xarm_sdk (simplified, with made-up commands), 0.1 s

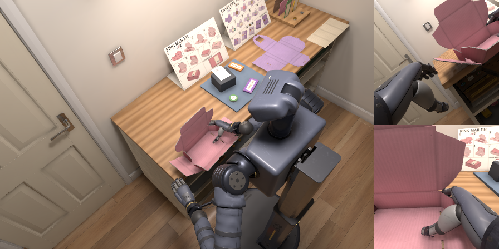R 452 -48 842, 31 61 -73, 95 -25 20, 84, tips 22 -3 124, 22 96 126, 4 96 125, -12 97 122, -27 97 106. L 318 283 854, 55 -19 -82, -81 14 -57, 80, tips 15 1 124, 21 -95 125, 4 -94 126, -13 -95 121, -28 -96 107. Base. Camera -182 535 2184, 48 -33 -82, -68 -73 -11
right.set_servo_cartesian([452.4, -48.0, 841.7, 164.8, -41.1, 85.3])
right.set_gripper_position(744)
right.move_thumb(22.3, -2.9, 124.4)
right.move_index(21.8, 95.8, 125.5)
right.move_middle(4.2, 96.5, 125.5)
right.move_ring(-12.5, 97.3, 121.8)
right.move_little(-27.5, 97.2, 106.0)
left.set_servo_cartesian([317.8, 282.8, 854.3, -144.8, -4.1, -103.0])
left.set_gripper_position(708)
left.move_thumb(15.1, 0.5, 124.1)
left.move_index(20.9, -94.6, 125.1)
left.move_middle(4.2, -94.3, 125.5)
left.move_ring(-12.8, -95.0, 121.5)
left.move_little(-27.8, -95.9, 106.6)
base.move(0.0, 0.0, 0.0)

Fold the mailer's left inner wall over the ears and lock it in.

right.set_servo_cartesian([449.4, -51.0, 829.6, 163.4, -39.5, 86.8])
right.set_gripper_position(773)
right.move_thumb(-4.7, -6.9, 119.5)
right.move_index(22.1, 93.7, 126.0)
right.move_middle(4.2, 95.9, 125.5)
right.move_little(-27.4, 97.5, 106.3)
left.set_servo_cartesian([314.9, 254.3, 849.0, -140.3, -4.6, -94.8])
left.set_gripper_position(710)
left.move_thumb(14.5, 0.7, 124.8)
left.move_index(20.9, -94.9, 125.8)
left.move_middle(4.2, -93.8, 125.5)
left.move_ring(-12.9, -94.8, 121.5)
left.move_little(-27.9, -95.5, 106.2)
